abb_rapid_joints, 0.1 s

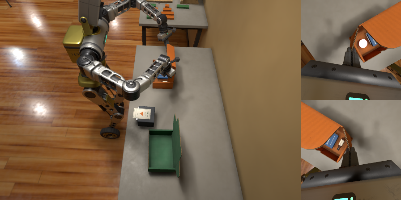R joints 91 36 -96 95 84 -64 17, 520 -91 189, 26 25 -93, 70 -72 0, 2. L joints 91 53 -96 100 87 -64 6, 513 205 189, 27 -24 -93, -66 -75 0, 2. Torso joints 435. Base. Camera 402 -887 1117, 0 54 -84, 100 3 1
T_ROB_R: MoveAbsJ [90.7,35.7,-95.7,95.1,84.0,-64.4,16.9], vmax, fine, tool0;
T_ROB_R: g_MoveTo 2.3;
T_ROB_L: MoveAbsJ [90.8,53.1,-95.7,99.6,87.4,-63.9,5.7], vmax, fine, tool0;
T_ROB_L: g_MoveTo 1.8;
Set_torso [435.2];
Set_base [0.0,0.0,0.0];

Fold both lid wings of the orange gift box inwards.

T_ROB_R: MoveAbsJ [91.8,32.0,-97.0,98.8,76.4,-68.4,44.0], vmax, fine, tool0;
T_ROB_R: g_MoveTo 4.2;
T_ROB_L: MoveAbsJ [91.7,50.8,-96.8,105.3,78.2,-66.7,34.0], vmax, fine, tool0;
T_ROB_L: g_MoveTo 0.0;
